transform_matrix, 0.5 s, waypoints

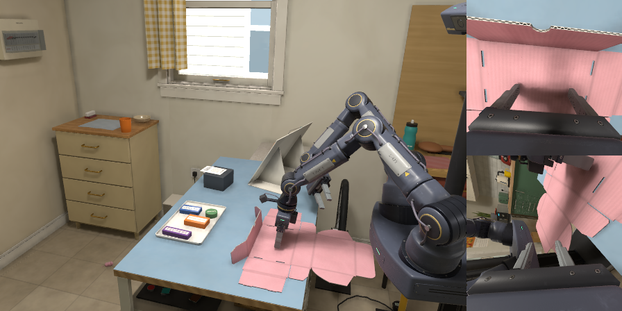R 325 -223 109, -26 86 -43, 39 -32 -87, 44. L 492 -76 24, 11 -4 -99, -14 -99 3, 100. Base. Camera 497 1125 776, 14 -93 -34, -99 -15 1
right matrix: 0.885 0.387 -0.260 0.325 0.392 -0.318 0.863 -0.223 0.251 -0.866 -0.434 0.109; gripper: 0.044
left matrix: 0.983 -0.142 0.113 0.492 -0.138 -0.990 -0.042 -0.076 0.118 0.026 -0.993 0.024; gripper: 0.100
base: 0.000 0.000 0.000

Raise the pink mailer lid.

right matrix: 0.995 0.021 0.098 0.278 -0.097 -0.035 0.995 -0.233 0.024 -0.999 -0.033 0.025; gripper: 0.045
left matrix: 0.966 -0.141 -0.216 0.496 -0.137 -0.990 0.032 -0.078 -0.218 -0.001 -0.976 0.012
